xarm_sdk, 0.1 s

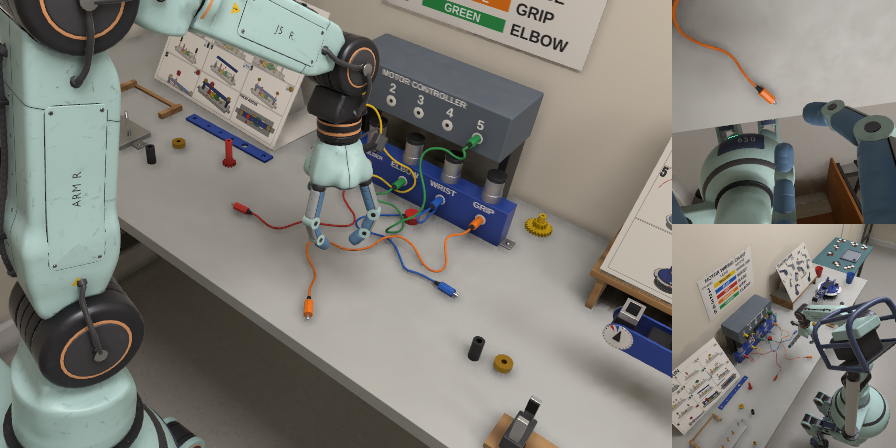R 315 -109 144, -9 -15 -98, -54 -82 18, 97, tips 0 -117 123, 23 13 147, -23 13 147. Base. Camera -253 -500 729, 63 44 -64, 62 -78 8
arm.set_servo_cartesian([314.9, -109.1, 144.1, 169.8, -0.3, -33.1])
arm.set_gripper_position(580)
arm.move_thumb(0.0, -116.7, 122.9)
arm.move_index(22.9, 13.1, 146.8)
arm.move_middle(-22.8, 13.2, 146.6)
base.move(0.0, 0.0, 0.0)

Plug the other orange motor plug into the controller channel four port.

arm.set_servo_cartesian([296.9, -97.4, 98.1, 169.8, -0.3, -45.1])
arm.set_gripper_position(582)
arm.move_thumb(0.0, -116.8, 122.9)
arm.move_index(23.3, 12.6, 146.7)
arm.move_middle(-23.4, 12.8, 146.6)
